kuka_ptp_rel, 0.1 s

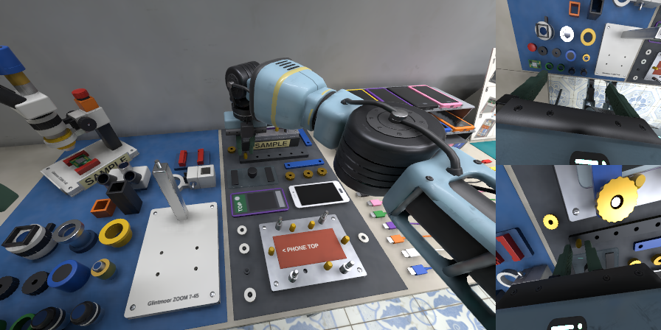R joints 125 -7 -97 32 -82 88 -147, 661 -7 42, 0 1 -100, 11 -99 -1, 25. L joints 159 67 -83 126 126 -112 67, 335 300 264, 1 1 -100, 0 -100 -1, 110. Torso joints 319. Base. Camera 223 -2 414, 71 -2 -71, -3 -100 0

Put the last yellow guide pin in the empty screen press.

R: PTP_REL {A1 -0.42, A2 -0.12, A3 -0.12, A4 -0.06, A5 -0.17, A6 -0.39, A7 0.06}
L: PTP_REL {A1 0.01, A2 0.05, A3 0.01, A4 0.02, A5 0.01, A6 -0.01, A7 -0.01}
